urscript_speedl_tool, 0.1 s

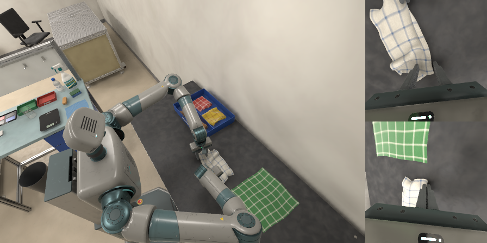R 69 1124 445, 34 92 20, -79 39 -47, 2. L -22 1123 615, 0 100 0, -94 0 -35, 48. Base. Camera 1150, -10 77 63, 99 13 0

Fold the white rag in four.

speedl(in_tool([0.000, 0.000, 0.000, 0.00, 0.00, 0.00]), a=5) # right
rq_move(255) # right
speedl(in_tool([-0.004, 0.001, 0.035, 0.00, 0.00, 0.00]), a=5) # left
rq_move(158) # left
set_base([0.000, 0.000, 0.00])
